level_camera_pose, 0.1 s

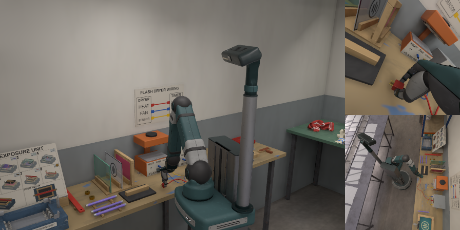R -42 890 1732, -1 100 1, -29 -1 96, 8, tips 15 31 124, 15 63 125, 7 45 63. Base. Camera 936, 0 26 97, 100 -1 0
R490722683499600501471499596008t500500500i500500500m500500500 B500500500

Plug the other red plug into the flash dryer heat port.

R490727682500600501470499595000t501512496i502488496
